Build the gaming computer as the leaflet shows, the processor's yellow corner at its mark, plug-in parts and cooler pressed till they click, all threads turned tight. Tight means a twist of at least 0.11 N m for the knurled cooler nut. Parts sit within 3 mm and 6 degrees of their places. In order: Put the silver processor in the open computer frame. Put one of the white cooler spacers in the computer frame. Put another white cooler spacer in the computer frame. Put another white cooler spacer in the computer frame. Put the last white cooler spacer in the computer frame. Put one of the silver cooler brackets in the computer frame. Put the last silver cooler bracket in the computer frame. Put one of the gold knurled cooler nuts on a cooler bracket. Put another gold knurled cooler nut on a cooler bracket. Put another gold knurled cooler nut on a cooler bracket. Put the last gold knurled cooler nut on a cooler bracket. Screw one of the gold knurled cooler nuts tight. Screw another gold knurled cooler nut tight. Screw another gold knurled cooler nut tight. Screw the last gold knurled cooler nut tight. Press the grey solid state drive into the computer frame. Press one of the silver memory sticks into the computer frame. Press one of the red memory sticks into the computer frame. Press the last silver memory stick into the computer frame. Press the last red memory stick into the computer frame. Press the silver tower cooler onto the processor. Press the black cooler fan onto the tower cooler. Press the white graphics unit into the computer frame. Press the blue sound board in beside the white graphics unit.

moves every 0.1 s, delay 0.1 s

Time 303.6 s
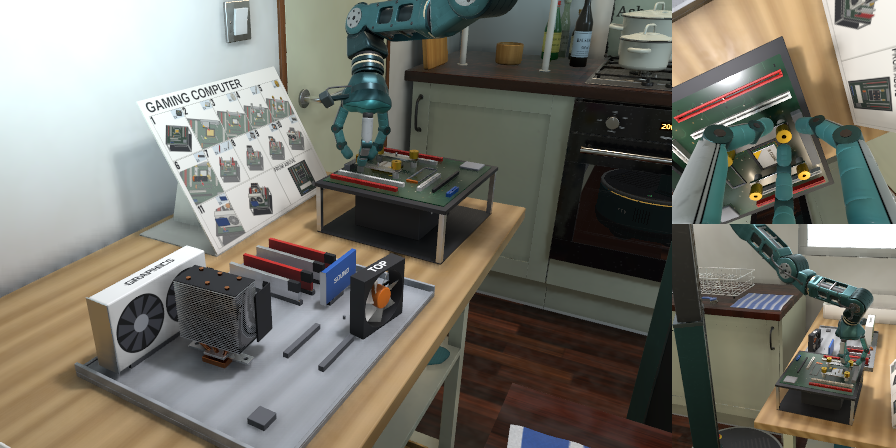C524 R510585526492599508482490598031t500477652i521512652m480512652e553508491

R499500500506444495500
R499500500505445494500
R499500500504444494500
R500500500503444493500
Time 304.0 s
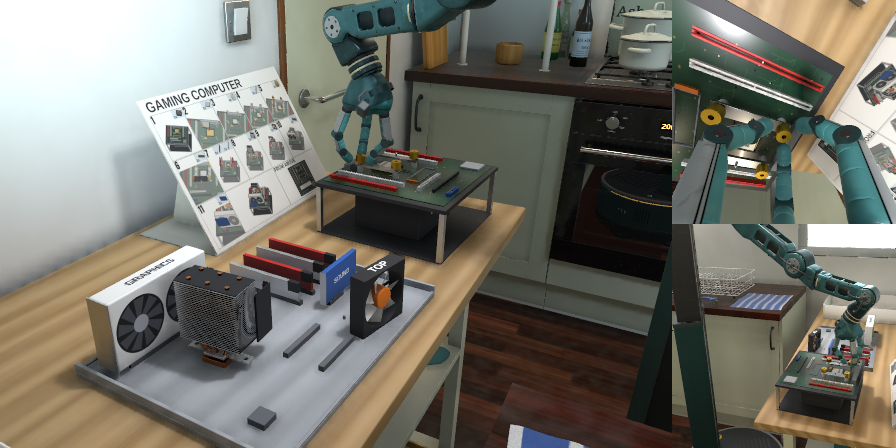C524 R510585526490599509417486554031t500477652i521512652m480512652e547505487

R499500500500445492500
R498501500498445491500
R498501500498444492500
R499501500499444495500
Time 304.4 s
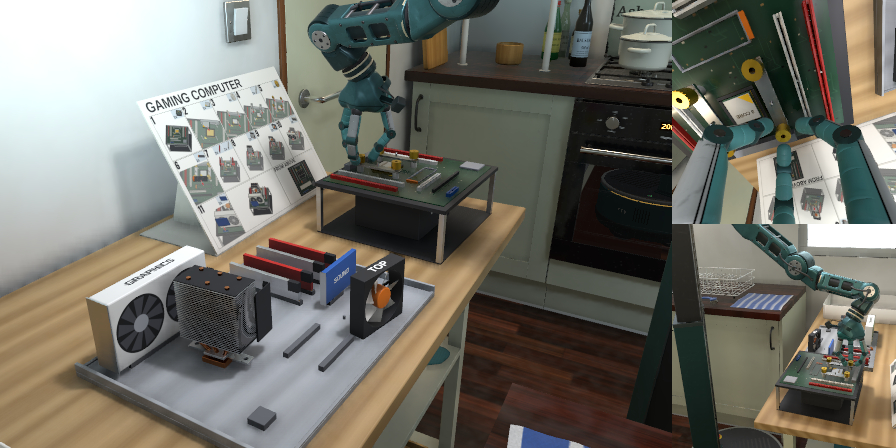C524 R510585526495600503403496477031t500477652i521512652m480512652e545508481

R500501500500445498500
R501500499500444499500
R501500499500444500500
R501500499500444500500
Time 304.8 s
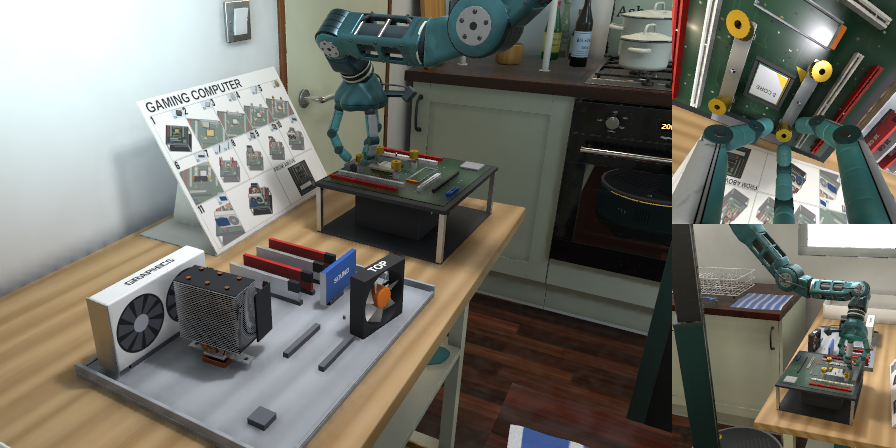C524 R509586526500600499449500414031t500477652i521512652m480512652e553521472

R501501500500444501500
R501500501501448501500
R501500501501466501500
hold
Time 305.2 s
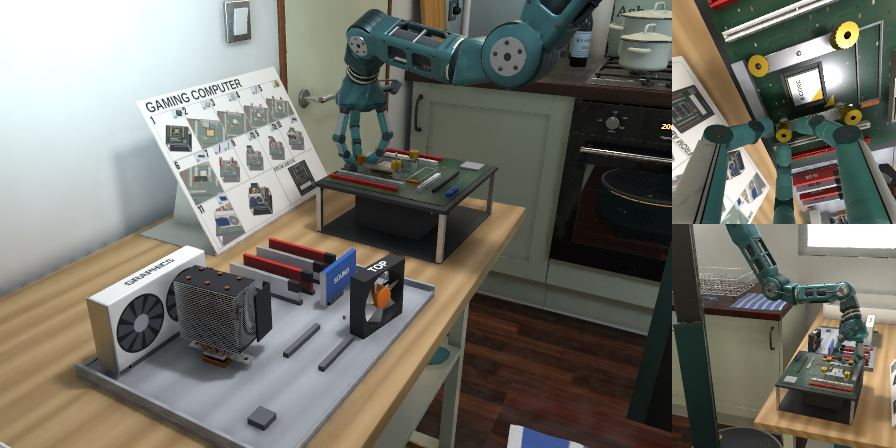C524 R510585526500600500526500403031t500477652i521512652m480512652e565530467

hold
hold
hold
hold
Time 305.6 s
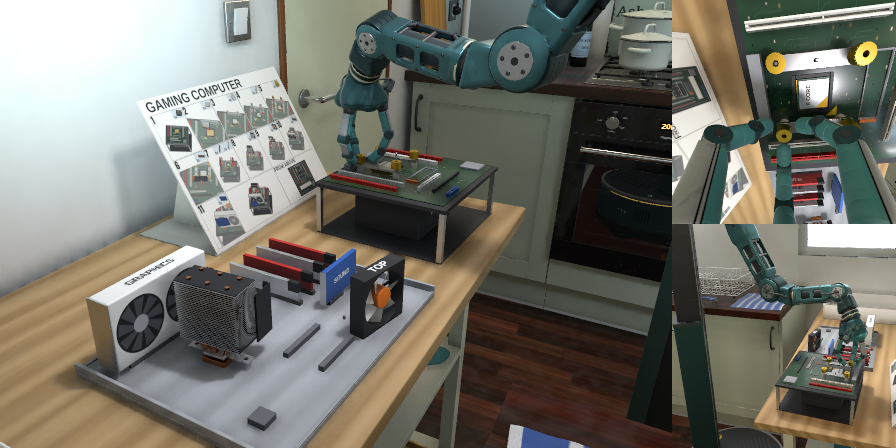C524 R510585526500600500537500407031t500477652i521512652m480512652e566531467

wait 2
Rt500504500i496498500m504498500
hold
Rt500504500i496498500
Rt500504500i496498500m504498500
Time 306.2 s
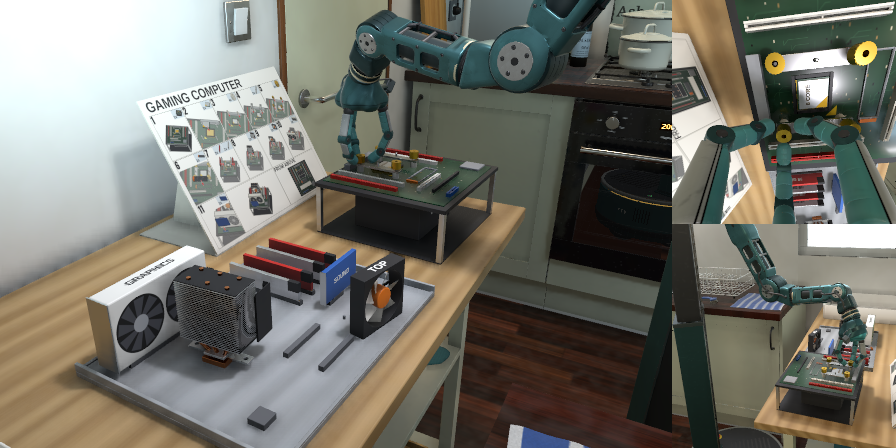C524 R510586526500600500537500407025t500480652i519511652m482510652e566531467

Rt500504500i496498500m504498500
R500500500500501500500t500504500i496497500m504498500
R500500500500502500500t500504500i496497500m504498500
R500500499500507500500t500499500i495497500m504498500
